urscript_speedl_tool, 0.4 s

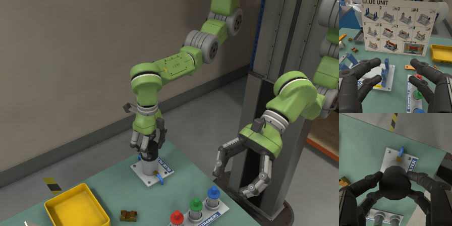R -61 709 723, 0 100 0, 55 0 83, 40, tips 19 -29 145, 18 27 146, -18 25 145, -18 -27 146. L 141 563 466, -59 58 -57, -70 0 72, 54, tips 18 35 147, 18 -35 146, -18 -35 146, -18 35 146. Base. Camera 1679, 0 62 79, 100 0 0

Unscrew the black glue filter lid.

speedl(in_tool([0.001, -0.002, -0.001, -0.01, 0.00, -2.22]), a=5) # right
rq_move(204) # right
set_thumb([0.000, 0.000, 0.000]) # right
set_index([0.000, 0.000, 0.000]) # right
set_middle([0.000, 0.000, 0.000]) # right
set_ring([0.000, 0.000, 0.000]) # right
speedl(in_tool([0.000, 0.000, 0.000, 0.00, 0.00, 0.00]), a=5) # left
rq_move(146) # left
set_thumb([0.000, 0.000, 0.000]) # left
set_index([0.000, 0.000, 0.000]) # left
set_middle([0.000, 0.000, 0.000]) # left
set_ring([0.000, 0.000, 0.000]) # left
set_base([0.000, 0.000, 0.000])
